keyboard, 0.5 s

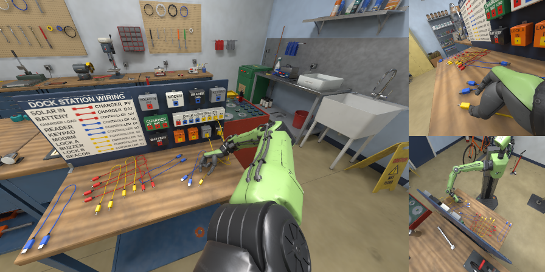R 3 565 471, -33 64 -69, -90 1 44, 16, tips 15 25 124, 15 69 126, 6 43 74, -10 40 66. Base. Head -60 36. Camera 607, 0 58 81, 100 0 0

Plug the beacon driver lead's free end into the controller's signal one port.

> a16 f24 s30 i1 q1
